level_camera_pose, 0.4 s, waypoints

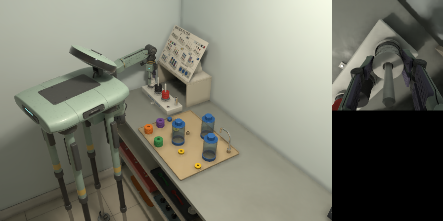R -114 1135 2042, 0 100 0, 34 0 94, 52. Base. Camera 1243, 0 57 82, 100 0 0
R472784760500600500534500594052 B500500500

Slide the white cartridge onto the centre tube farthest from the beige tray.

R472785760500600500534500594046
